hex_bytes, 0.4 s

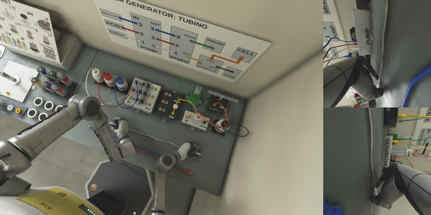R 201 1220 23, 78 57 -26, 32 0 95, 13, tips 15 30 134, 16 71 136, 7 47 80, -11 43 71. L -286 1220 195, -77 57 27, -33 0 -94, 14, tips 15 -29 134, 16 -72 136, 7 -47 80, -11 -44 72. Base. Camera 1231, 0 97 23, 100 0 0

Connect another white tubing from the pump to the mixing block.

800800800800800800EF080B83D80080B7BC804800800800800800800800800800800800800EF380E7CC80D80C844800800800800800800800800800800
